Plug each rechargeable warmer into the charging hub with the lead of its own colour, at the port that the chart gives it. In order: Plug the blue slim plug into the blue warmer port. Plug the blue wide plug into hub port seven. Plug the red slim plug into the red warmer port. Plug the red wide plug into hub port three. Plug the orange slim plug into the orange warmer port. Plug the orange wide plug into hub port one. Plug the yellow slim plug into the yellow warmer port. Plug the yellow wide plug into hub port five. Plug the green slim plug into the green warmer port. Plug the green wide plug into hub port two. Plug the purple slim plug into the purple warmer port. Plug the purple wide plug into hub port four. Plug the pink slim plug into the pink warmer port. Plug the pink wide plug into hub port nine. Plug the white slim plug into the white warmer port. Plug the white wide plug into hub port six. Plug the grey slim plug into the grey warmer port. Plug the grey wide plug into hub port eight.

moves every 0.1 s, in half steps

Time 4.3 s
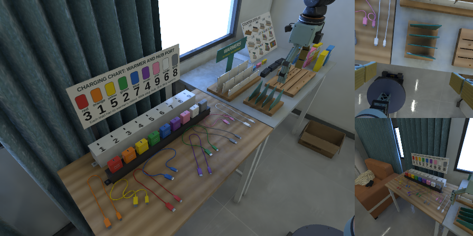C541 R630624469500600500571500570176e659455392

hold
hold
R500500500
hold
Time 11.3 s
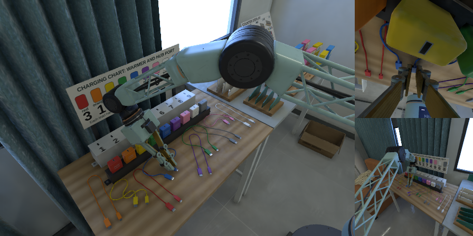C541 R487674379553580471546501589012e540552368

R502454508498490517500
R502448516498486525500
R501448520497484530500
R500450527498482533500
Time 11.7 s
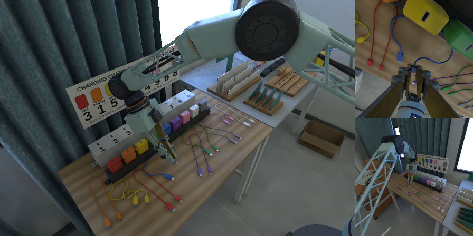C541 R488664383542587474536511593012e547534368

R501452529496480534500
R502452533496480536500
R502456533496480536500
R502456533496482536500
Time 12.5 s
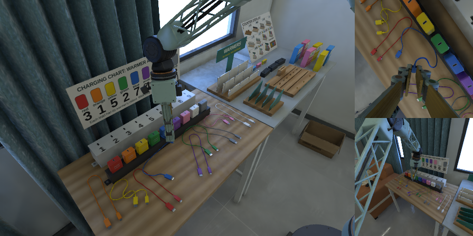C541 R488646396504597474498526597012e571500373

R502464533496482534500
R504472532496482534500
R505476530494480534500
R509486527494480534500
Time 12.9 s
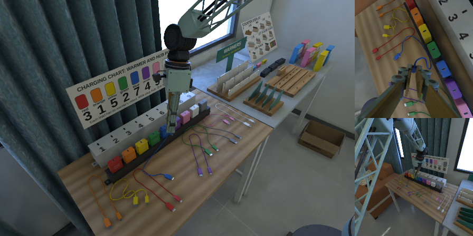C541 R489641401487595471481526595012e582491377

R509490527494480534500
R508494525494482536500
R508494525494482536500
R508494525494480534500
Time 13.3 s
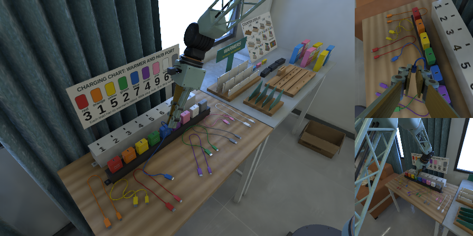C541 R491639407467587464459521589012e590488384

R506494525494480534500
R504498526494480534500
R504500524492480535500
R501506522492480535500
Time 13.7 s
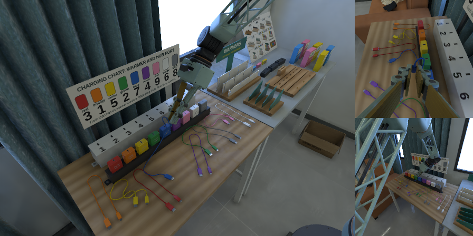C541 R492639412454577455443513581012e594490393

R497512523492480535500
R493514524493482532500
R488518526494484528500
R480522527495490522500
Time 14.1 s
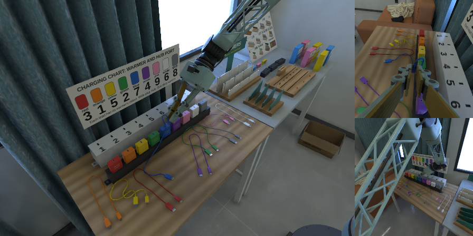C541 R490642417446565446431502573012e594499405

R476526528497494513500
R479524524498498507500
R482520519
R490514511
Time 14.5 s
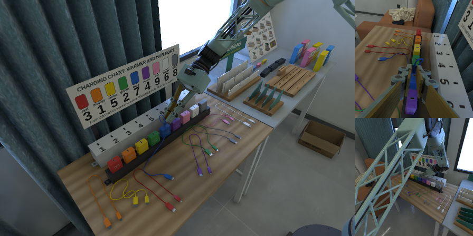C541 R486646422444561444430501571012e591509411

R495508505
hold
hold
R500500500
hold
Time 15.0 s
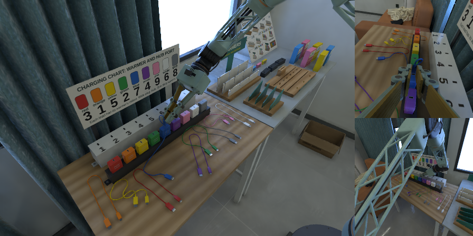C541 R486647422444561445430500572012e591509411

hold
R498504500
R498508500
R498514500
R498516500
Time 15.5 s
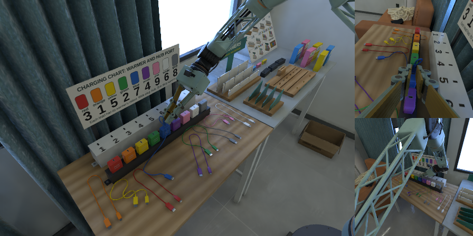C541 R485649422444561445430500571012e590511412

R498516500
R500516500
hold
hold
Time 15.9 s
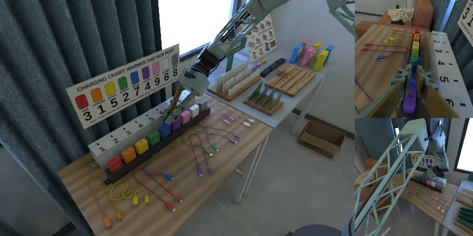C541 R485650422443560444430500571012e590512413

hold
hold
R498514499
hold
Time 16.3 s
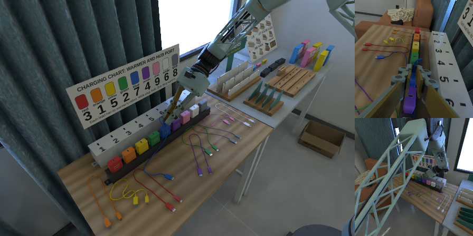C541 R485650422443560444430500571012e590512413

R500516498
R500512498
hold
hold
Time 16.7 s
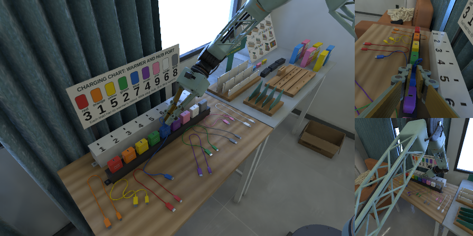C541 R485650422443560444430500571012e590513413

R500510498
R500508498
R500504498
R500502500501500498513
hold
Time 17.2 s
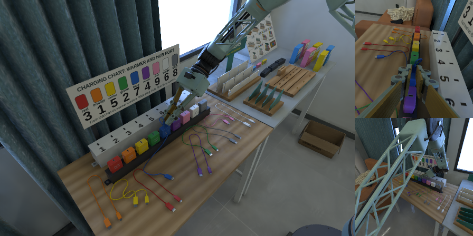C541 R485650422443561444430500572012e590512413

hold
hold
R500498500
R505494505
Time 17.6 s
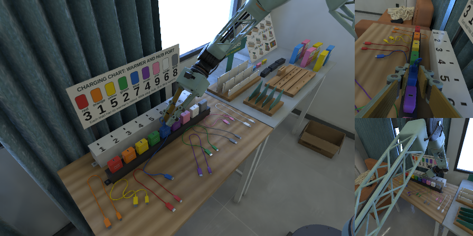C541 R485651422444561445430500572025e590512413

R511486512
R527472526
R535460535
R535462535
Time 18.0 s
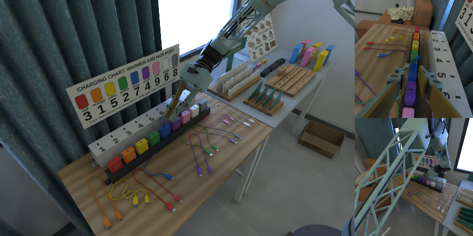C541 R489647426443561445430500572025e594509414

R525474525
R513486513500498500500
hold
hold
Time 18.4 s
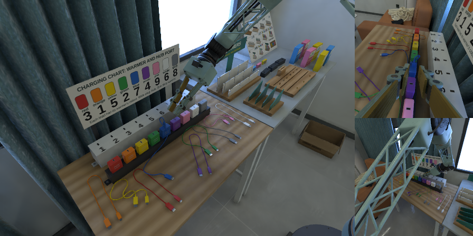C541 R493642430444561445430500571025e597506415

hold
R499496494501502496500
R499492488502506491500
R496482476502510483500
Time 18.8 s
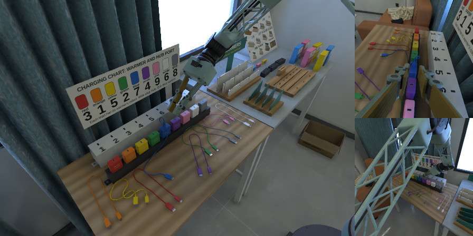C541 R493641429444563446431502573025e597505413

R494474468505514476500
R492464459505518470500
R493462452506518466500
R491464453507520461500
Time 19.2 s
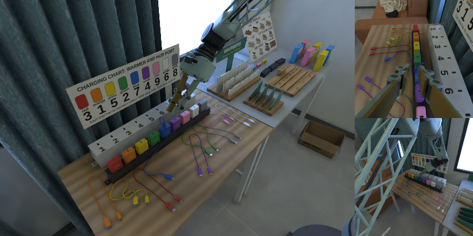C541 R492636423450572452440510579025e597493400

R491466453507520461521
R490468451508520463500
R489478453506518464500
R484490452506518464500
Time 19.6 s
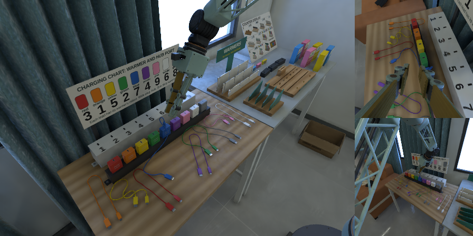C541 R490629412465586463458521588034e594485386

R483502457505520462500
R485510454505520462500
R483516455506518464500
R481520455506518464500
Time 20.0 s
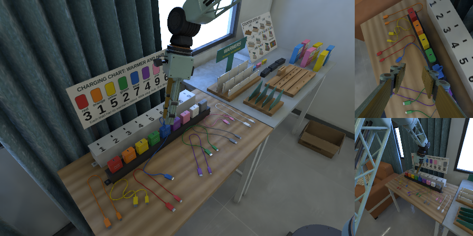C541 R487630403484594470478526594046e586487376

R481520455506520464500
R481520455506520464500
R483520455506520464500
R481522455506520464500
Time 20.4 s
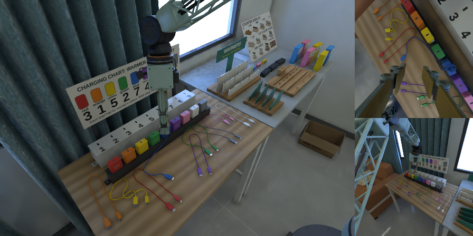C541 R483633394504597475499525597046e574495370

R483522457506518464500
R483524457504518464500
R483524457504520464500
R483530457504520464500
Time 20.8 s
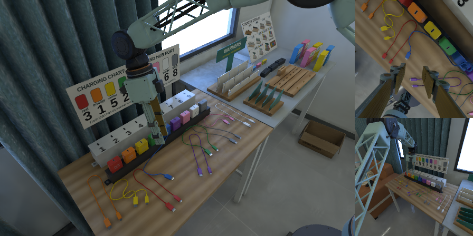C541 R480637386522595477516520597046e560510365

R486538458504520464500
R488556460504520464500
R491570463502520465500
R494580466502518467500
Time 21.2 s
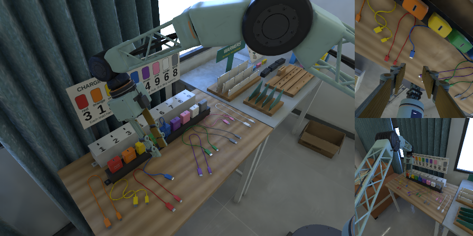C541 R477647377543587476536508593046e546532362

R497578472501516469500
R501560479501512477500
R501544487499508486500
hold
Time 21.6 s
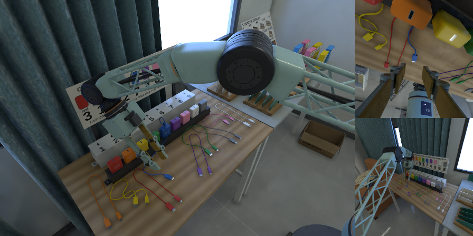C541 R477659373554580473545500589046e538554362

R500508498
hold
hold
hold
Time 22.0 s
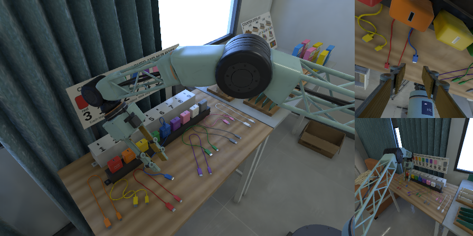C541 R477660372555579472545500589046e537555362

hold
R504512499500500500482
R511526495500502500500
R519546493
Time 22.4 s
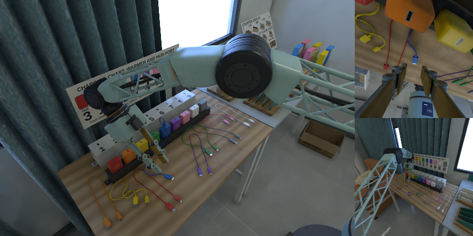C541 R478664372555579472546500589033e537555362

R523558492500502500500
R519558493500502500500
R515546494
R507528496
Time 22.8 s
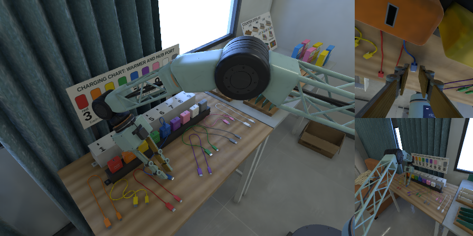C541 R482675370555578471547500588028e537557363

R501514498
hold
hold
R500500500500502500472
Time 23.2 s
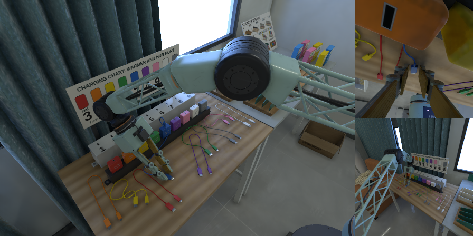C541 R482675370554579471547500588028e537557363

hold
R500500502500500500500
R500500500
R500500500
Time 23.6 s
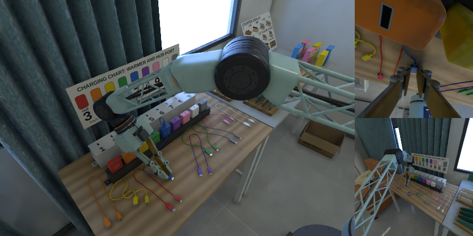C541 R482675370554579471547500588016e537557363

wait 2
R500504500
R500508500
R500510500
R500514500
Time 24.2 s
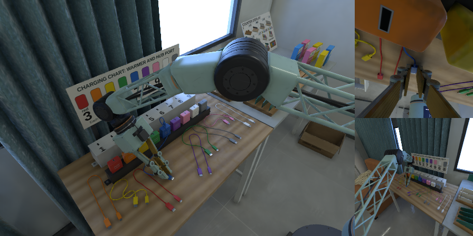C541 R482676370555578471547500588016e537558363

hold
hold
R502506500501498504500
R502494501502498508500
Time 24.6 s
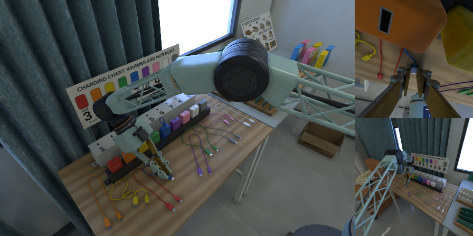C541 R482676370555578471547500588016e537558363

R506472509501494512500
R511446520498490517500
R517426537497486523500
R523418554499484529500
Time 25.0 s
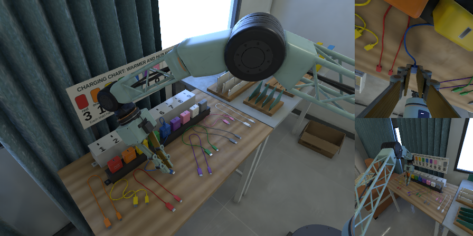C541 R484667374548584473540506591016e543541364

R530416565499484531500
R534414572497482532500
R535416576497482532500
R535416576499482531500
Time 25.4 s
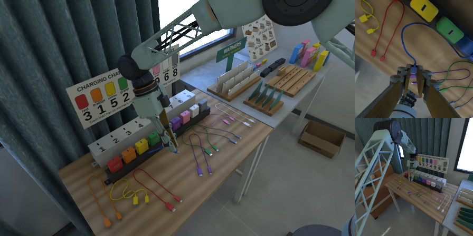C541 R491650388531592476526516595016e559513369

R535418576499482531500
R535418578499480531500
R535420578497480532500
R533422576497482530500
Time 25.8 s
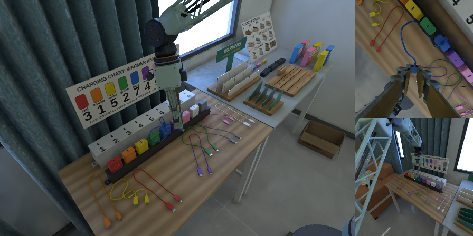C541 R498634404512597477508522597016e578493374

R527432576497482532500
R521444577497482532500
R515456579497480532500
R509466578498480533500
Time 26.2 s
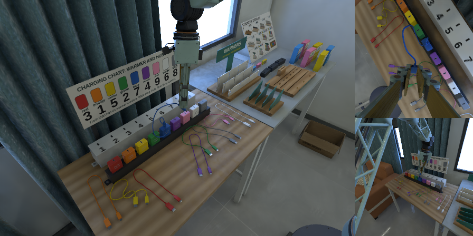C541 R503622420493597475490524597016e593483381

R504472577498480535500
R504474577496482536500
R503474580496482536500
R501478580496480536500
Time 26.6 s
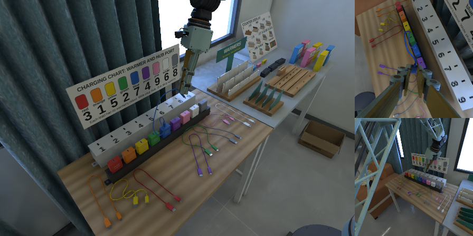C541 R503616436475592471470522593016e602482391

R496486575496480536500
R488498571497482538500
R477512565497482538500
R467528559497482538500
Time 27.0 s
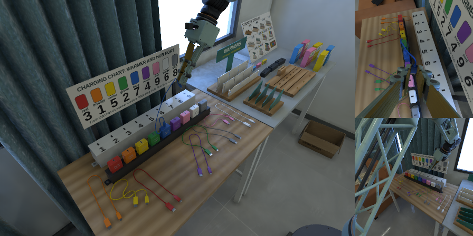C541 R501614450458583464452514587016e606489404

R458542555495482538500
R455550552494482536500
R456558550496484536500
R459568545497486532500
